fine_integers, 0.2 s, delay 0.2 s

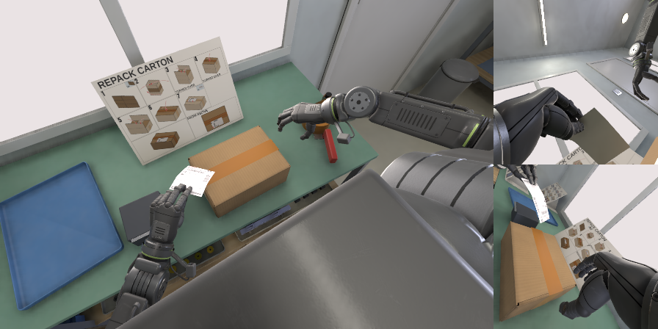R 388 -362 1024, 17 13 -98, 77 61 21, 54, tips 12 9 104, 17 75 105, 3 76 105, -10 73 102, -24 78 90. L 364 -32 1059, 67 -68 -29, -16 26 -95, 0, tips 12 -34 104, 19 -44 105, 5 -44 105, -8 -35 48, -18 -34 43. Base. Head -32 60. Camera 107 -36 1563, 42 -26 -87, -52 -85 0
38836,-36221,102413,13233,27298,2866,5428,1234,882,10433,1723,7513,10540,341,7626,10532,-1045,7327,10183,-2353,7785,9024,36432,-3182,105911,-7611,20591,-14798,0,1152,-3427,10376,1928,-4382,10538,475,-4400,10464,-807,-3509,4849,-1811,-3430,4349,0,0,0,-5525,10516

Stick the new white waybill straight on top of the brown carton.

38962,-36276,102350,13253,27315,2880,4221,1234,1406,10434,1721,6807,10540,344,6829,10533,-1043,6484,10185,-2353,6885,9124,38734,-15488,105921,-1829,25674,-15901,0,1072,-4005,10179,1928,-4082,10338,465,-4162,10351,-819,-3438,4841,-1787,-3432,4338,-5,-2,-1,-5519,10519
